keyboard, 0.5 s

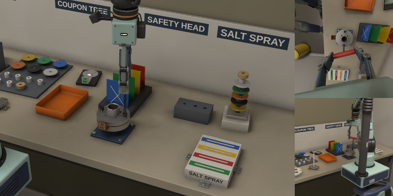R -42 589 1070, 0 100 1, 4 -1 100, 78. Base. Camera 775, 2 52 86, 100 -3 0

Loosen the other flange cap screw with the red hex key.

> a1 k1 q64 x10
